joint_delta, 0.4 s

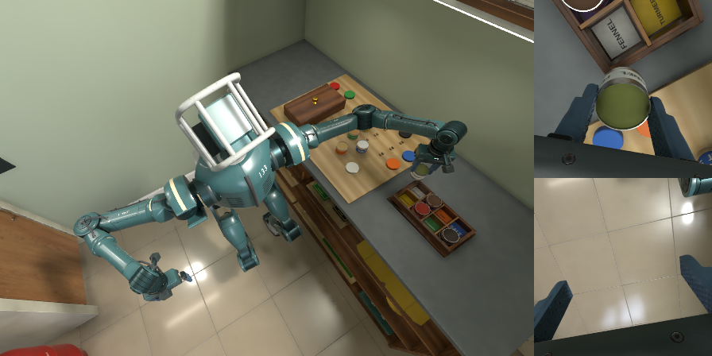R joints 95 111 -90 139 -88 96 -152, 230 -404 33, -1 -1 -100, 0 100 -1, 110. L joints 58 84 -35 76 81 -112 123, 365 611 115, 1 0 -100, -71 -71 0, 50. Torso joints 267. Base. Camera 535 -90 947, -48 19 -86, 50 86 -10

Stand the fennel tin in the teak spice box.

R500501500500500500500500 L575391491446406461509486 B500500500
